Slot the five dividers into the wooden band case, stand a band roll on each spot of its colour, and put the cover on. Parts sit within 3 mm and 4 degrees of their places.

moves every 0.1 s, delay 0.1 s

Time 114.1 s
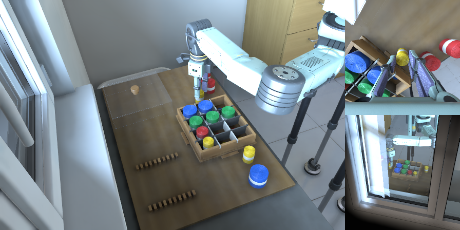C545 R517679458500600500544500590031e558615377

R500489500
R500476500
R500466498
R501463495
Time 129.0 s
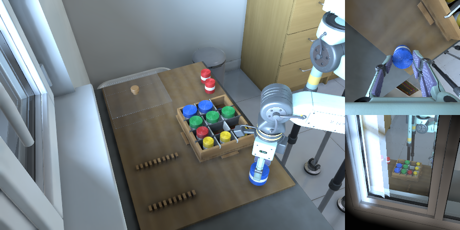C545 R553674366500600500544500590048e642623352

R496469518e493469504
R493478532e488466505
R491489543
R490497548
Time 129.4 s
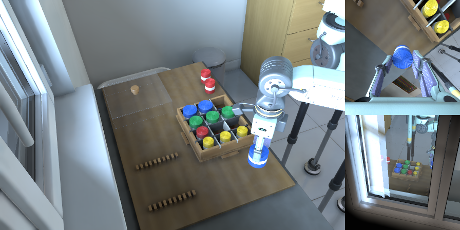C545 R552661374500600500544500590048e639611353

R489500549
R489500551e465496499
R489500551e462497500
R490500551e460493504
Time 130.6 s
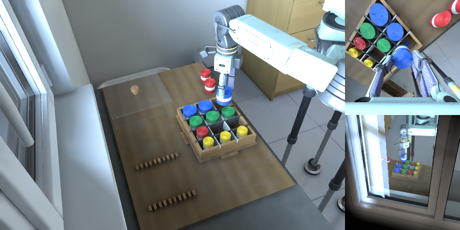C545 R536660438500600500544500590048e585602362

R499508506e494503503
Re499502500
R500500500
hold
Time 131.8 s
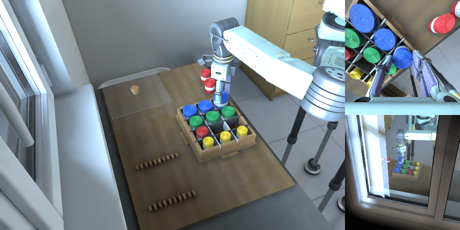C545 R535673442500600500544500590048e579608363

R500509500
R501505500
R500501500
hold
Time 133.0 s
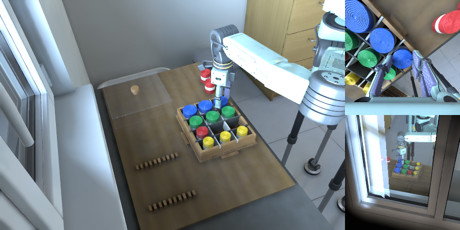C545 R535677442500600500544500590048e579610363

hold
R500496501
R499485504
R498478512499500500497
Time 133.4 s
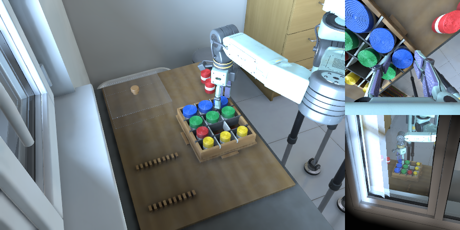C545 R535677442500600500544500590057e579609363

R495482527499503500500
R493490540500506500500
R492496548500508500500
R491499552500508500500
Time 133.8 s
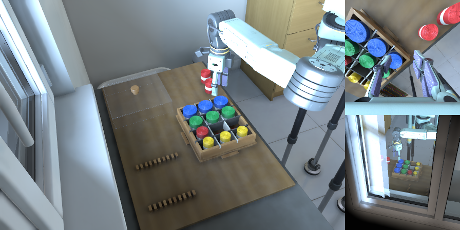C545 R533669453500600499548500588054e570604371

R491500554500508500500
R491500551501508501500
R491500550501508501500
R492502543501507500500
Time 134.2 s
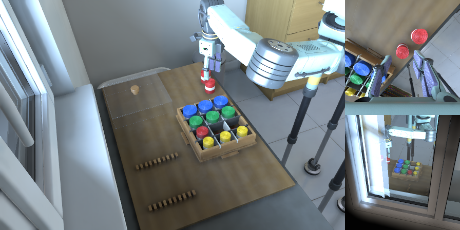C545 R529669476500600499559501581054e553603390

R495506530501506500500
R497507515
R499504506501501501500
hold
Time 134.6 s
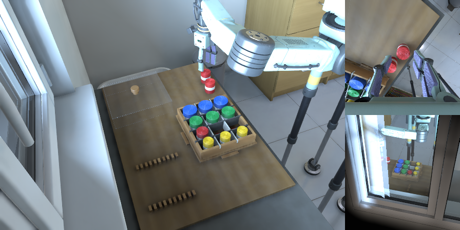C545 R526671490500600499565500576054e545604402

hold
R500500499500500500500
R500504499
R499512499
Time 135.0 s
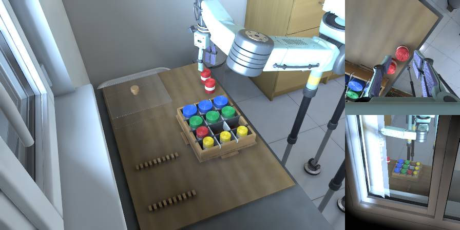C545 R526671490500600500565500576054e545604402

R499518499
R500518500
R500514500
R500507500
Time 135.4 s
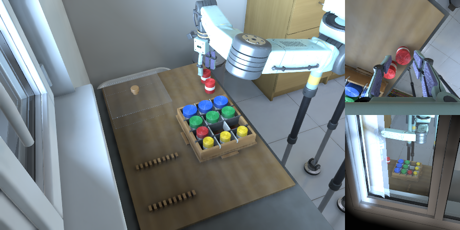C545 R526678490500600500565500576054e544607402

hold
hold
R500500500500500500474
hold
hold
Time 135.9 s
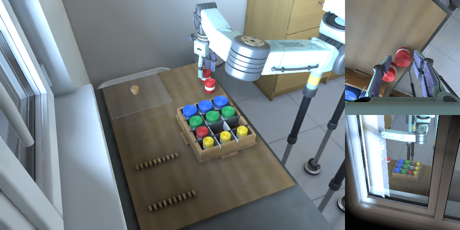C545 R526680490500600500565500576054e543608402

hold
hold
R500500500
hold
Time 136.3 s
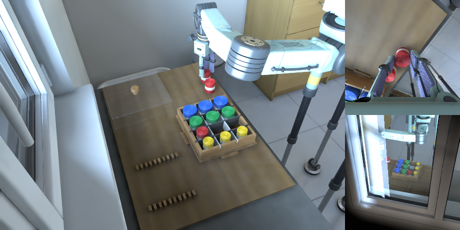C545 R526680490500600500565500576038e543608402

hold
hold
hold
R500488500
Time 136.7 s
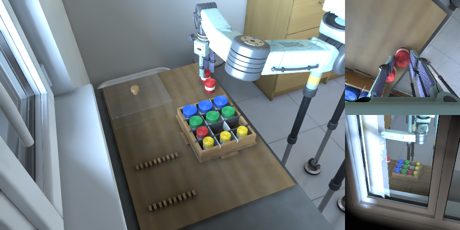C545 R526680490500600500565500576036e543608402

R500475500
R500465498500501500500
R501463495500502500500e507488495
R504468483500503500500
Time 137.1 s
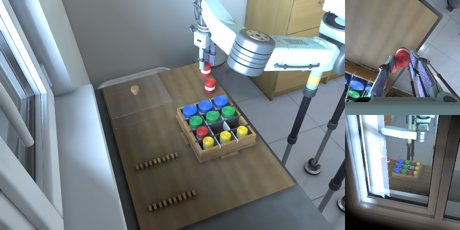C545 R526668489499600500566500575036e545603401

R507478470500504499500
R509489459500505499500
R510497453499505500500
R511501451499504500500
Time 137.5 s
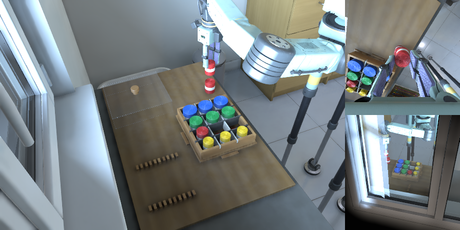C545 R529660475499600500571500571036e553601390

R512501451499504499500
R512500450500505499500
R511500451500505499500
R511500451499505499500
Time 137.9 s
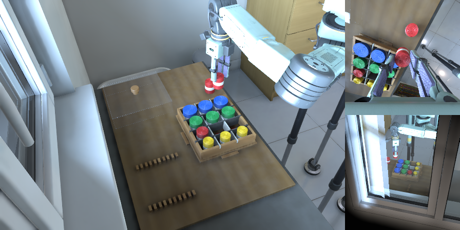C545 R534660456499600501575500566036e568605372

R511500451499505500500e540518469
R511500450499504500500e543517472
R511501450499504499500e544517475
R510501454500504499500e547505481
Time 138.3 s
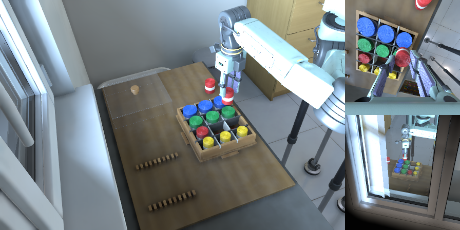C545 R540660432500600500580500560036e587612358

R509501459500504500500e547495487
R507506471499503500500e533497492
R504511485e514506496
R500508494e504505498
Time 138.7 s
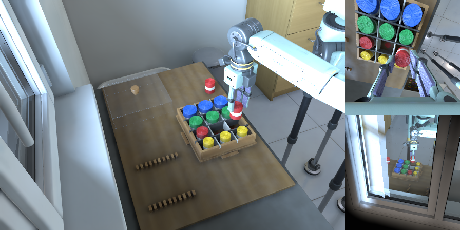C545 R544662417500600500583500556036e606613352

hold
hold
hold
R500507501
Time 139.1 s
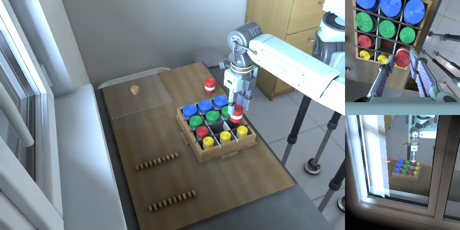C545 R544663416500600500583500556036e607615352

R500514501
R500518501
R501520500
R501520500
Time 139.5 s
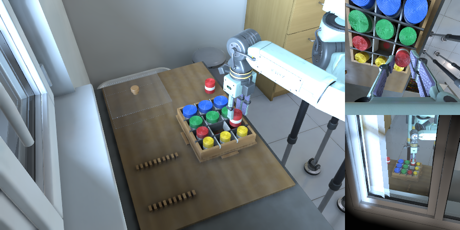C545 R544670416500600500583500556036e606617352

R500519500
R500514500
R500509500
R500505500
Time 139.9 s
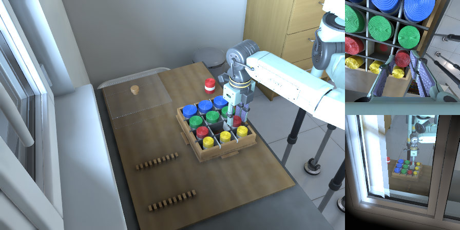C545 R545677416500600500583500556036e606621351

hold
hold
R500500500
hold
hold
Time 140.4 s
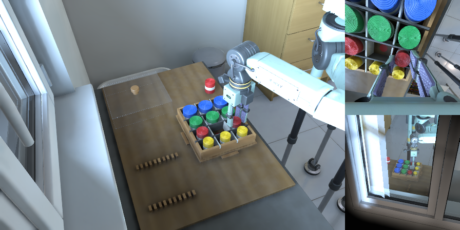C545 R544678416500600500583500556036e606621351

hold
R500500500500500500510
R500500500500500500508
hold
hold
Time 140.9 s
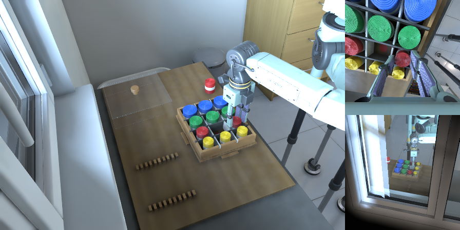C545 R544678416500600500583500556042e606621351

R500496501
R499487502
R498480508500501500509
R495481521500502500500
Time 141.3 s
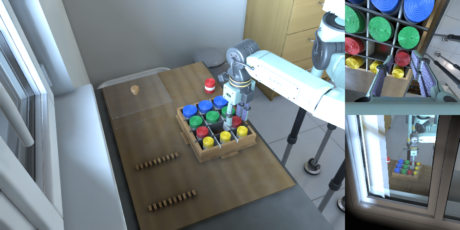C545 R544675417500600500583500556045e606620351

R491487533500502500500
R488494541500503500500
R488499545500504500500
R488500546501504500500
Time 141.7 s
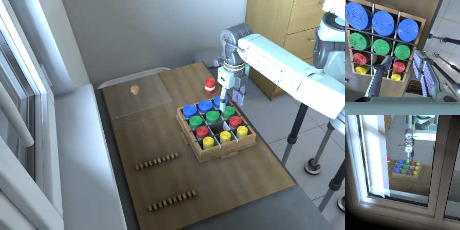C545 R541669430500600499585500553054e592614356

R487500547501503500500
R487500547500503500500
R488500545500504500500
R489500543501504501500
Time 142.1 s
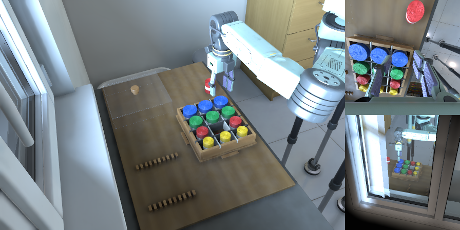C545 R535669450501600499587500549054e571610368

R491501536501503501500
R494505524
R496507513501501500500
R498504504
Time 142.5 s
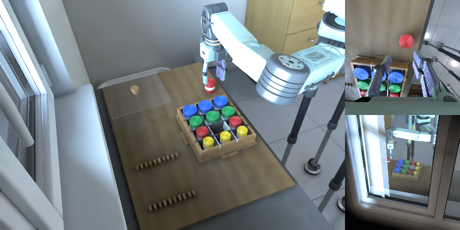C545 R530670465500600499589500545054e558608380

hold
hold
hold
R499501512
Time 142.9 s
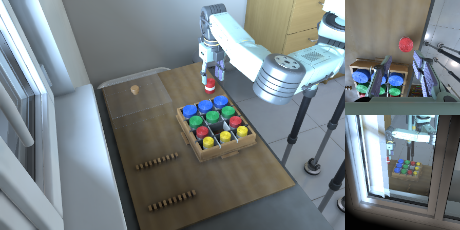C545 R530671466500600500590500544054e558609380

R498503522
R498509519
R499515510
R500518503
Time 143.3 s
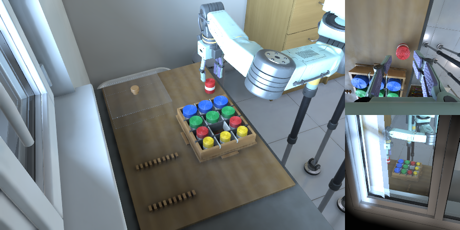C545 R529673473500600500590500544054e553609386

R500516501e497511499
R500509500
hold
hold
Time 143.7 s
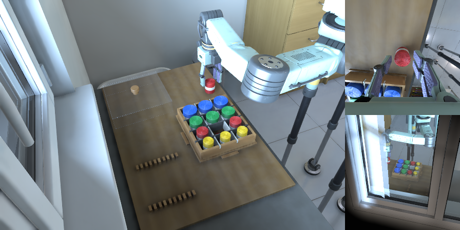C545 R529679474500600500590500544054e551613386

R500500500500500500474
hold
hold
hold
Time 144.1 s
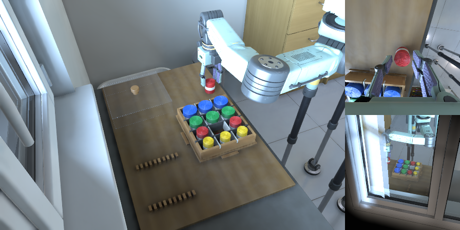C545 R529679474500600500590500544047e551613386

hold
hold
hold
hold
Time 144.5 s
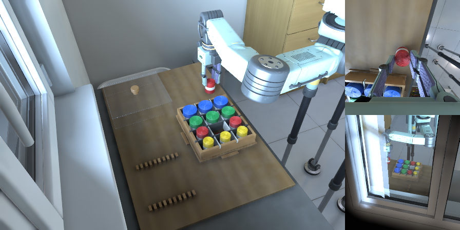C545 R529679474500600500590500544037e551613386

hold
hold
R500487500
R500472499
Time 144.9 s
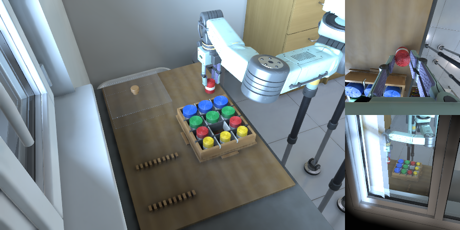C545 R529679474500600500590500544036e551613386

R500461497500501501500
R500459492500502500500
R500469476499502500500
R500483460499503500500
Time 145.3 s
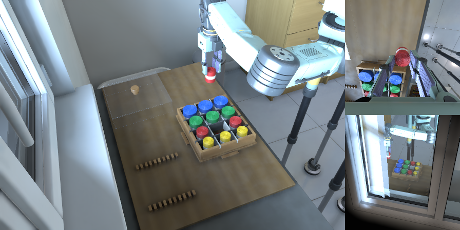C545 R529663471500600500590500543036e555606385

R500493451500503499500
R499498446500503499500
R499500444499503500500
R500501444499503500500
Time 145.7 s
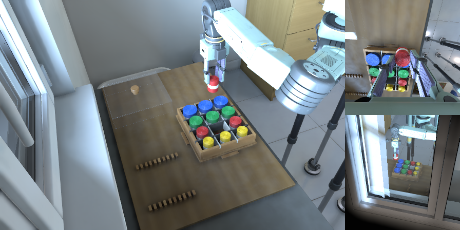C545 R529660449500600501592500538036e569608370

R500500445499503500500e537516473
R499500446499503500500e537513477
R499501447499503499500e541496482
R500501450e539493486
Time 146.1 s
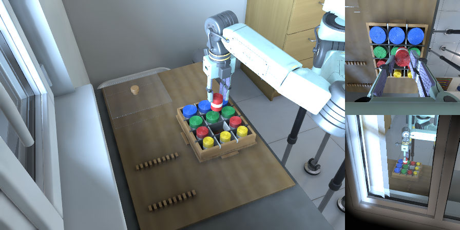C545 R530660425500600500594500534036e586614358

R500506466500501500500e525502491
R499511481
R499509492499501500500
R500503498
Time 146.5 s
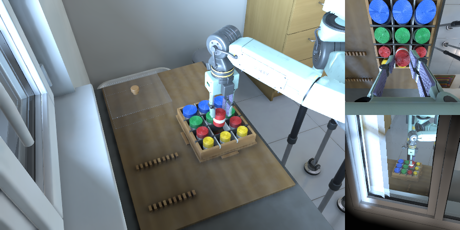C545 R530663411500600500595500532036e598614354

hold
hold
R500506500
R500514500
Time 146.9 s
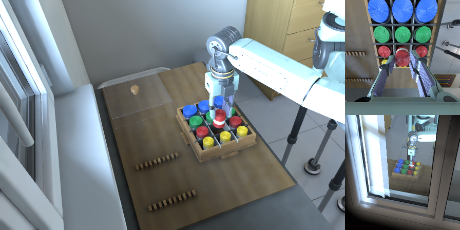C545 R530663411500600500595500532036e599614354

R500518500
R500520500
R500520500
R500519500
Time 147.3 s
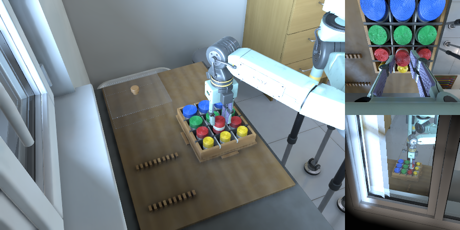C545 R530672411500600500595500532036e598618353

R500514500
R501510500
R500505500
hold
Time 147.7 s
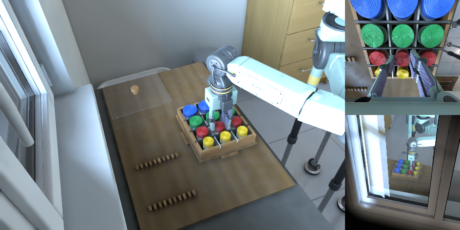C545 R530677411500600500595500532036e599621353

hold
R500501501500500501510
R500501501500500501508
hold
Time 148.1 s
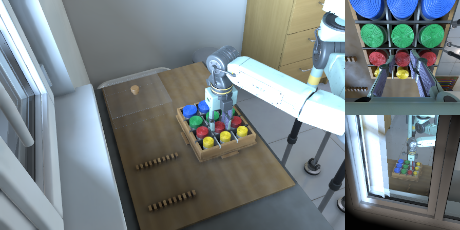C545 R530677411500600500595500532038e598621353

R500500500
hold
hold
R500493500
R500480500
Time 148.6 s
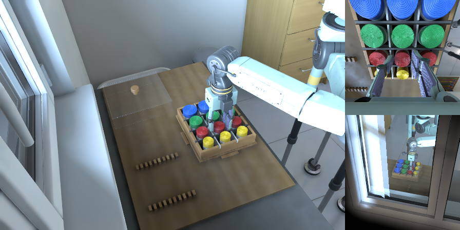C545 R530677411499600500595501532044e599621353

R499467501500500500503
R496459502
R487466509
R473479519
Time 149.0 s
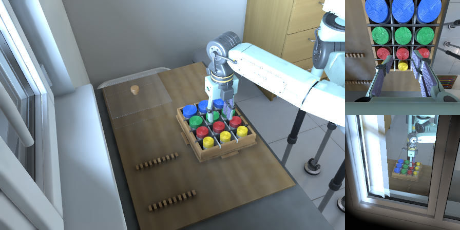C545 R529664412499600500595501532047e598615354

R462491526
R456497530
R455500531500500500500
R455500532
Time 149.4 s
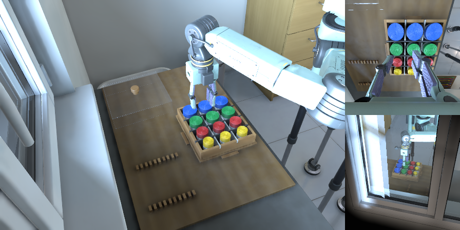C545 R514659422500600500595500532047e581610362

R454500533
R454501532
R454501531
R454501532
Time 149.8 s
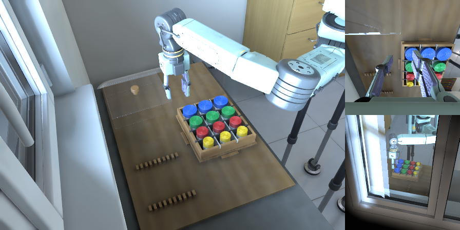C545 R494658435501600500595499532047e561609376

R454500532
R454500532
R454501531
R456501530
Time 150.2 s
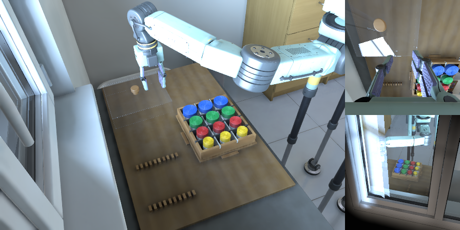C545 R474658449501600500595499532047e546610396

R462501526
R473501518
R483501511
hold
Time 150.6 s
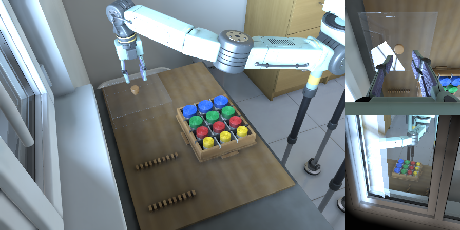C545 R458658459501600500595499532047e536612418

R498501500
hold
hold
R499511500
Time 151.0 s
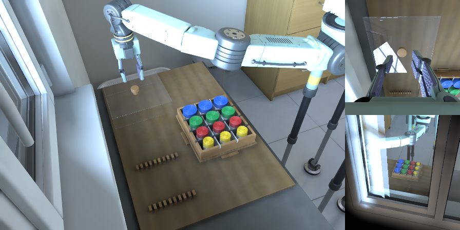C545 R456659460500600500595500532047e536612421

R499522500
R499527500
R500526500
R500522500
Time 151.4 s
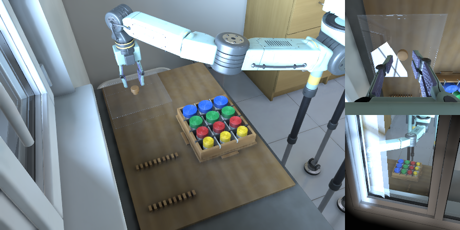C545 R456666460500600500595500532047e535616419

R500517499
R500510499
R500503500
hold
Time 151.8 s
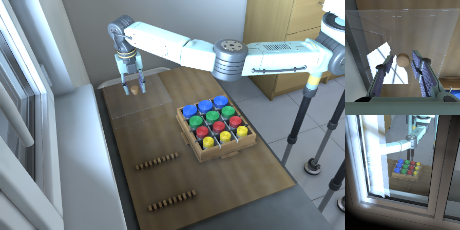C545 R456674460500600500595500532047e535619417

R500500500500500500470
R500500500
hold
hold
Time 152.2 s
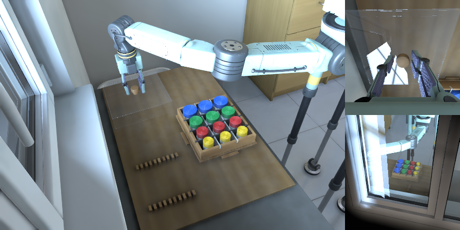C545 R456674460500600500595500532040e535619417

hold
hold
hold
hold
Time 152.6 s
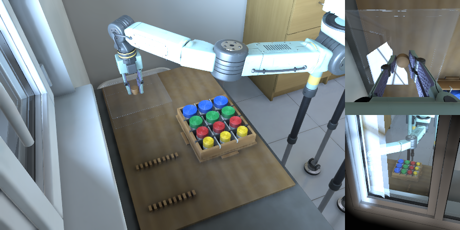C545 R456674460500600500595500532030e535619417

hold
hold
R500487500
R500473500
